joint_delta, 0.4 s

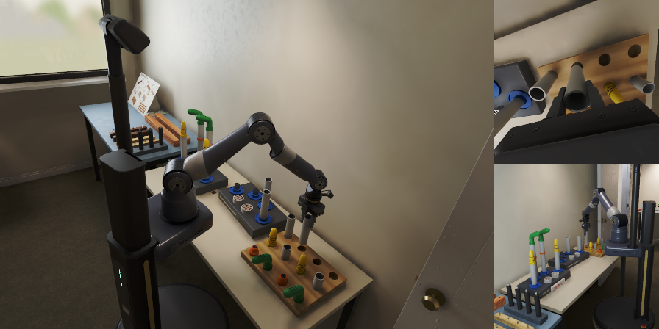R joints 45 59 66 0 55 -31, 451 -391 191, 0 1 -100, -25 -97 -1, 37. Torso joints 585. Base. Camera -616 -822 1085, 70 52 -49, 63 -77 8

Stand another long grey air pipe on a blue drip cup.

R467406503500592533490 B500500500
